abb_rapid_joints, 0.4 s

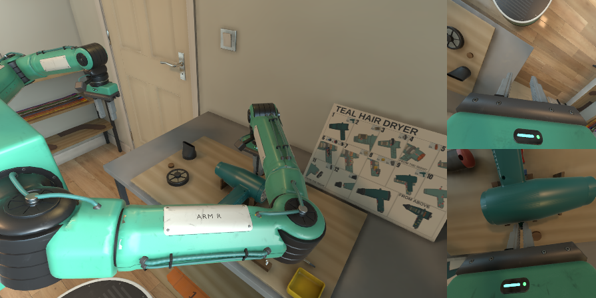R joints 77 43 -75 88 78 -97 43, 654 -274 93, 0 -4 -100, 0 100 -4, 8. L joints 88 58 -73 128 100 -103 91, 434 246 209, -1 -1 -100, -35 94 0, 40. Torso joints 572. Base. Camera 67 -594 651, 63 51 -58, 64 -77 2
T_ROB_R: MoveAbsJ [76.9,42.6,-74.6,88.4,78.1,-97.5,43.4], vmax, fine, tool0;
T_ROB_R: g_MoveTo 7.9;
T_ROB_L: MoveAbsJ [88.4,58.3,-72.5,128.4,100.0,-102.9,91.4], vmax, fine, tool0;
T_ROB_L: g_MoveTo 39.7;
Set_torso [572.0];
Set_base [0.0,0.0,0.0];

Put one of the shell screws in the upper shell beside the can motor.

T_ROB_R: MoveAbsJ [77.0,42.4,-74.7,88.0,78.3,-97.9,43.3], vmax, fine, tool0;
T_ROB_R: g_MoveTo 20.9;
Set_base [0.0,0.1,0.0];
